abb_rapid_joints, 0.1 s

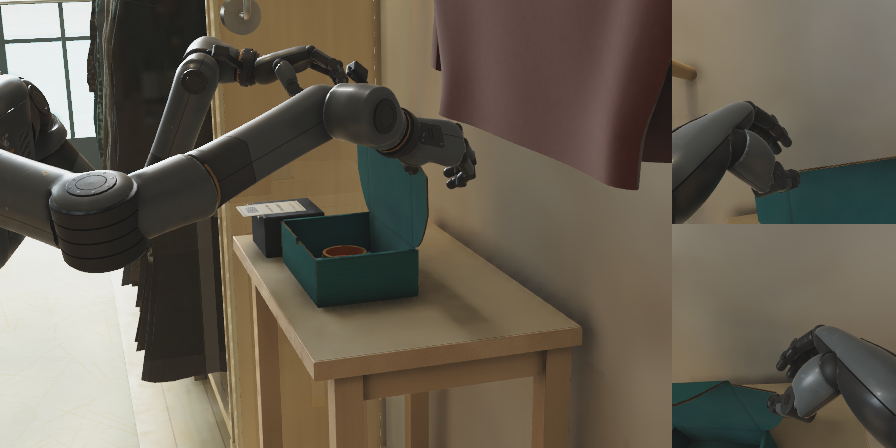R joints 62 58 -45 93 82 -41 60, 722 -96 221, 6 77 -63, 100 -2 7, 33, tips 17 22 123, 26 71 124, 6 71 124, -15 71 121. L joints 27 19 -1 132 11 -75 47, 604 195 288, 64 -42 -64, -76 -32 -56, 32, tips 17 -23 124, 26 -71 125, 6 -71 124, -15 -72 120. Torso joints 528. Base. Camera 460 -1446 511, 9 96 -26, 99 -10 -3
T_ROB_R: MoveAbsJ [61.8,58.4,-44.7,93.0,82.1,-41.4,60.4], vmax, fine, tool0;
T_ROB_R: g_MoveTo 32.7;
T_ROB_R: Set_thumb [17.2,21.9,123.4];
T_ROB_R: Set_index [25.7,71.2,124.4];
T_ROB_R: Set_middle [5.6,71.0,124.5];
T_ROB_R: Set_ring [-14.7,71.1,121.0];
T_ROB_L: MoveAbsJ [26.7,18.5,-1.3,131.7,11.1,-75.3,47.2], vmax, fine, tool0;
T_ROB_L: g_MoveTo 31.7;
T_ROB_L: Set_thumb [16.6,-22.7,123.8];
T_ROB_L: Set_index [25.7,-70.8,124.6];
T_ROB_L: Set_middle [5.6,-71.1,124.4];
T_ROB_L: Set_ring [-14.8,-71.8,120.5];
Set_torso [527.6];
Set_base [0.0,0.0,0.0];

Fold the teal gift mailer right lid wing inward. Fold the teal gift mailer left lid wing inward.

T_ROB_R: MoveAbsJ [61.8,58.3,-44.7,92.9,82.2,-41.5,60.3], vmax, fine, tool0;
T_ROB_R: g_MoveTo 32.6;
T_ROB_R: Set_thumb [17.2,22.2,123.9];
T_ROB_R: Set_index [25.6,71.2,124.4];
T_ROB_R: Set_middle [5.6,70.4,124.4];
T_ROB_R: Set_ring [-15.2,71.1,121.1];
T_ROB_L: MoveAbsJ [27.5,21.1,5.7,127.4,22.8,-78.1,48.0], vmax, fine, tool0;
T_ROB_L: g_MoveTo 32.2;
T_ROB_L: Set_thumb [16.6,-22.8,123.8];
T_ROB_L: Set_index [25.5,-71.3,124.6];
T_ROB_L: Set_middle [5.6,-72.0,124.2];
T_ROB_L: Set_ring [-15.0,-72.2,120.5];
Set_base [-0.1,0.0,0.0];
